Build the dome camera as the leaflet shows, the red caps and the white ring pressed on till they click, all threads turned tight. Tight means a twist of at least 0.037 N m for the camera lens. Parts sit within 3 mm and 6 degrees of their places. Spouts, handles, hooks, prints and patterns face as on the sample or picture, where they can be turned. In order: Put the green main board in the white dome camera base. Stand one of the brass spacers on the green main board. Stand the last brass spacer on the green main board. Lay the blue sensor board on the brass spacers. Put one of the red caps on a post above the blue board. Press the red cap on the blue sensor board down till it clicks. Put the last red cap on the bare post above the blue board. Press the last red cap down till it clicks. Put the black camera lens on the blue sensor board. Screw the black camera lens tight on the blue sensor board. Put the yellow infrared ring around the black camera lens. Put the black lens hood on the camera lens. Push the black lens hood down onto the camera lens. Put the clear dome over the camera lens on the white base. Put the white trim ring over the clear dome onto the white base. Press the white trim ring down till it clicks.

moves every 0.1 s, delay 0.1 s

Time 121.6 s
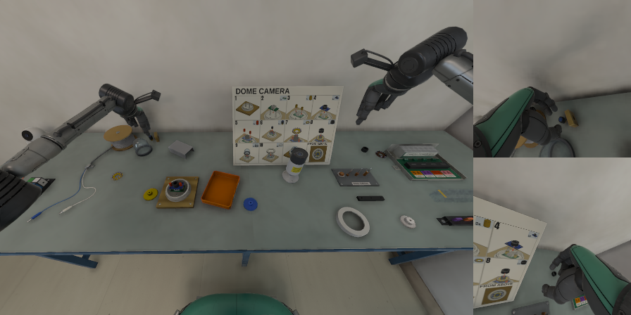C547 R596569357500600500549500587020t514523625i515570626m506544574r490541566l479539559e616544259 L405603383500600500548500412026t515474624i524433625m506433625r490460566l478461560e404553276 E500532

L499505502500499501500
L500505501
L500505501
L499505500
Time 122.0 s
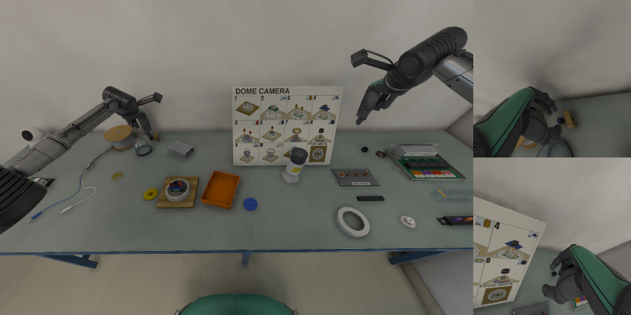C547 R596569357500600500549500587020t514523625i515570626m506544574r490541566l479539559e616544259 L405605383500600500548500412026t515474624i524433625m506433625r490460566l478461560e405553277 E500532

L500505500
L500505500
L500505500
L500504499
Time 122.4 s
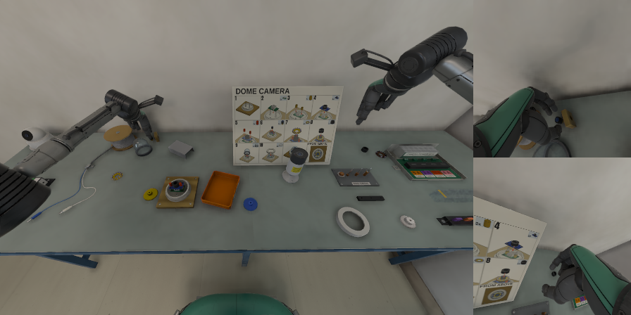C547 R596569357500600500549500587020t514523625i515570626m506544574r490541566l479539559e616544259 L405608383499600500548500412026t515474624i524433625m506433625r490460566l478461560e406554277 E500532

L500504499
L500505500
L500506500
L500505500
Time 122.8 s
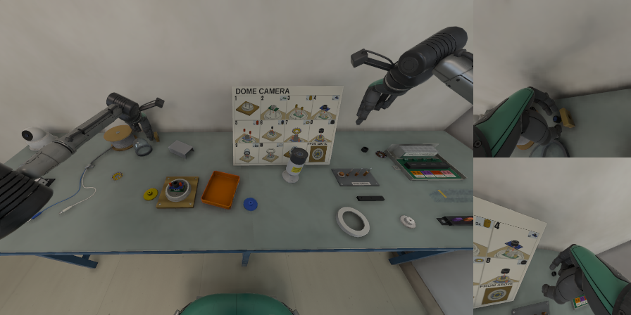C547 R596569357500600500549500587020t514523625i515570626m506544574r490541566l479539559e616544259 L405610383499600500548500412026t515474624i524433625m506433625r490460566l478461560e406555277 E500532

L500504500
hold
hold
hold
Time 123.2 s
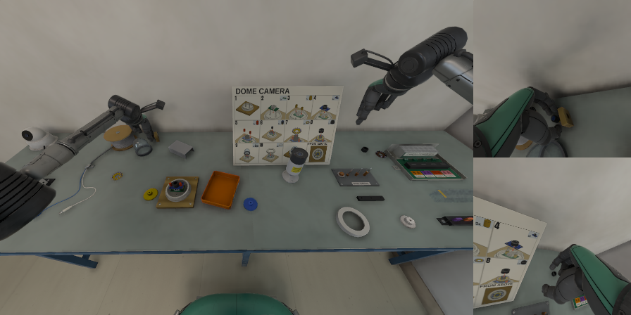C547 R596569357500600500549500587020t514523625i515570626m506544574r490541566l479539559e616544259 L405611383500600500548500412026t515474624i524433625m506433625r490460566l478461560e407555277 E500532

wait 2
Lt500495500i500503500m500505500
L500499500501501499500
Lt500495500i500503500m500505500
Lt500496500i500503500m500505500
Lt500496500i500503500m500505500
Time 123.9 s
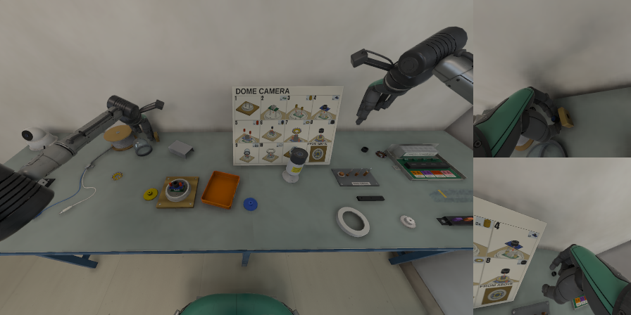C547 R596569357500600500549500587020t514523625i515570626m506544574r490541566l479539559e616544259 L405611384500600501548500412016t515468624i524436625m506439625r490460566l478461560e406556277 E500532

Lt500496500i500503500m500505500
Lt500496500i500504501m500505500
Lt499501500m500501500
Li500505500m500500499
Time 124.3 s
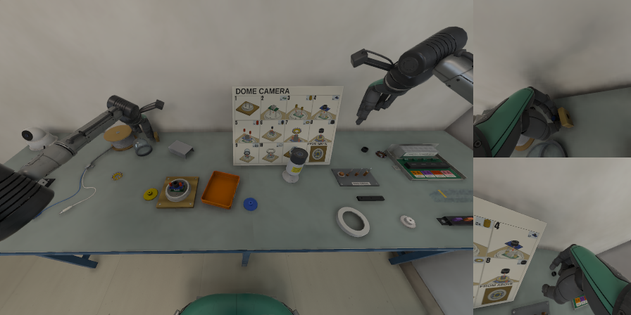C547 R596569357500600500549500587020t514523625i515570626m506544574r490541566l479539559e616544259 L405611384500600501548500412010t516466625i524440626m506442626r490460566l478461560e406556277 E500532

Li500507499
hold
Li500505500
Lt501495499i499500500m500501500
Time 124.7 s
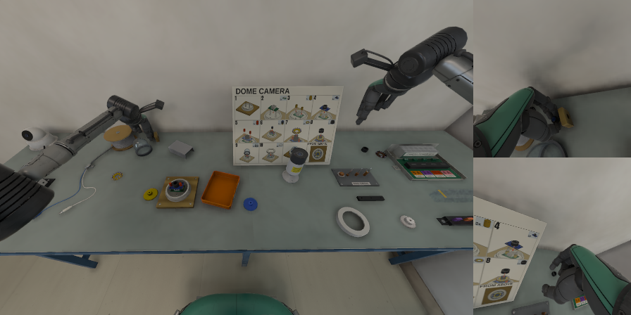C547 R596569357500600500549500587020t514523625i515570626m506544574r490541566l479539559e616544259 L405611383500600501548500412010t514468625i524445626m506442625r490460566l478461560e406556277 E500532

Lt501493498i499500499m500502499r500500498l501500498
L500499500499499501500t501492498i499501499m500503499r500500497l501500497
Lt501494499i499503499
Li499504499r500500497l500500498
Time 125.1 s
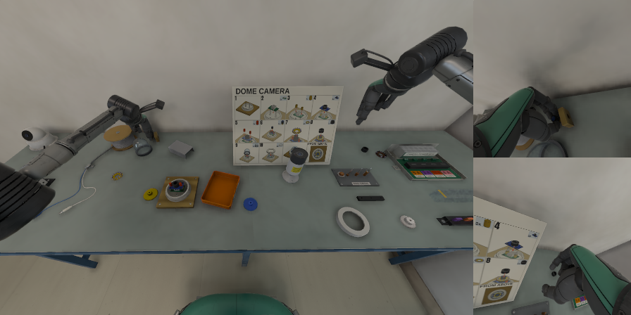C547 R596569357500600500549500587020t514523625i515570626m506544574r490541566l479539559e616544259 L405611384500600500548500412008t515466624i524444626m507443625r490460564l479461557e407555277 E500532

Lt501494499i499505498r500500497l500499498
hold
L500498499r500499498l500499498
L500491499r500499498l500499498
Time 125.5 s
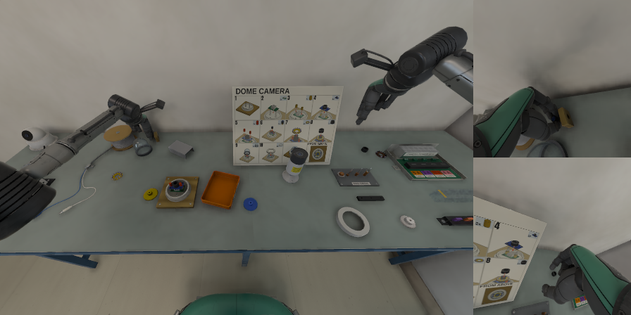C547 R596569357500600500549500587020t514523625i515570626m506544574r490541566l479539559e616544259 L405610383499600500548500412007t515466625i524445625m507443625r490460561l479460555e407555277 E500532

L500483500500501500500
L500476500500502500500
L501472499500503500500
L504468494500508500500
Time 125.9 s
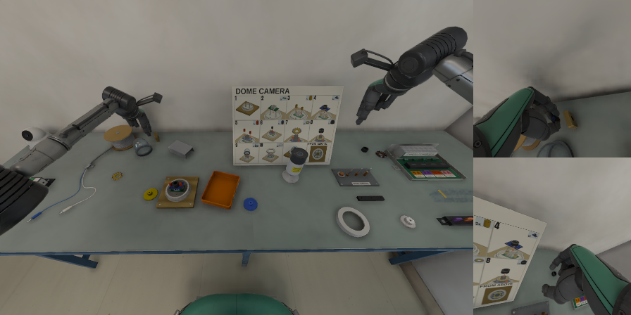C547 R596569357500600500549500587020t514523625i515570626m506544574r490541566l479539559e616544259 L405601383499600500546500411007t515466625i524445625m507443625r490459559l478459554e405553277 E500532

L507467489500514500500
L511472483500517500500t500493498r500499499e476492483
L515479478500518499500t501492498m499503499l500500499
L517488475500519499500t501491498m499504499r500499498
